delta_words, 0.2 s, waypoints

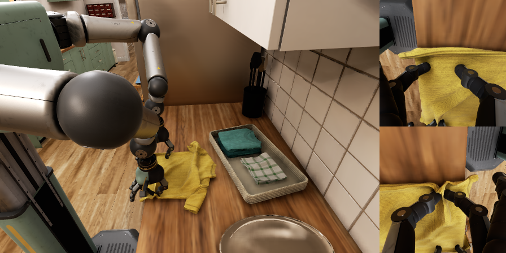R -151 595 482, -1 100 9, -100 -1 -1, 1, tips 0 -11 145, 23 78 145, 0 7 147, -23 89 140. L -154 596 679, -1 100 -8, 100 1 1, 36, tips 0 28 144, 23 -97 134, 0 -26 146, -23 -97 134. Base. Camera 1524, -2 55 84, 100 4 0

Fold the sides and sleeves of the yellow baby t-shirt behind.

R down 2 tipaway 0 close 1t500513494i500500500m500479489r500500500 L down 2 away 1 tipaway 0 close 2t500498501i500496496m500503501r500496496 B500500500
